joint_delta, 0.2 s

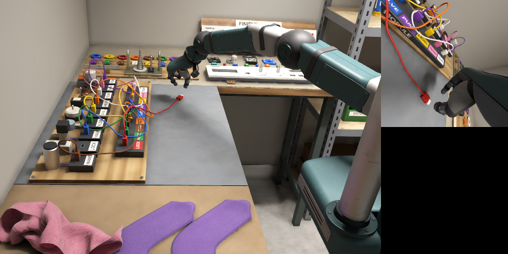R joints -34 70 39 28 -37, 743 444 63, 37 -19 -91, 46 89 0, 13, tips 15 27 124, 15 67 125, 7 43 74. Torso joints 625. Base. Camera -540 520 608, 87 -8 -49, -6 -100 6

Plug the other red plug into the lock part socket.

R500503494504500501t500500500i500500500m500500500 B500500500
